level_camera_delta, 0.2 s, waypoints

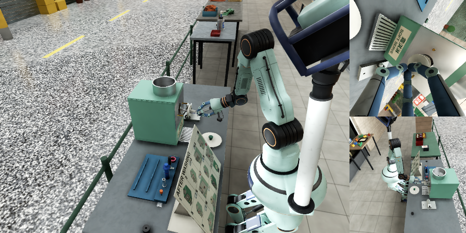R 114 774 1077, -82 53 20, -52 -85 13, 2, tips 0 -10 147, 8 4 146, -8 4 146. Base. Camera 1714, -2 59 80, 100 4 0

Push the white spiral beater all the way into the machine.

R483498504500500500501t500500500i501500501m499501501 B500500500
